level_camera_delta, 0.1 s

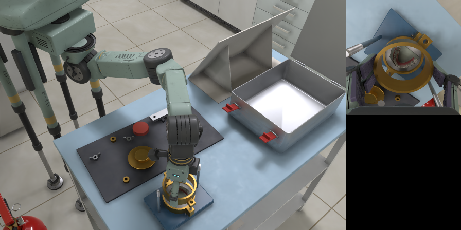R 25 775 464, -1 100 0, -28 0 -96, 95. Base. Camera 862, 1 72 69, 100 -1 0

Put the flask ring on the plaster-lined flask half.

R500502500500500500489
